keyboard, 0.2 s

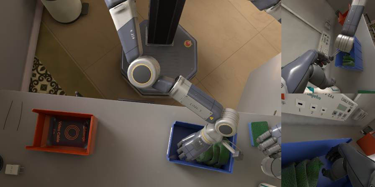R 194 1019 -35, 7 99 -11, -83 0 -56, 30, tips 15 24 124, 21 69 125, 4 69 125, -12 70 122, -27 72 110. L 376 779 15, 0 97 -23, 90 10 42, 51, tips 15 -14 124, 21 -79 126, 4 -81 125, -12 -80 122, -28 -82 109. Camera 1067, 0 98 19, 100 0 0

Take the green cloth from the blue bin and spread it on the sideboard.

R> d5 f6 s3 e4 l1 L> x1 thumb 0 1 0 index 0 -2 0 middle 0 2 0
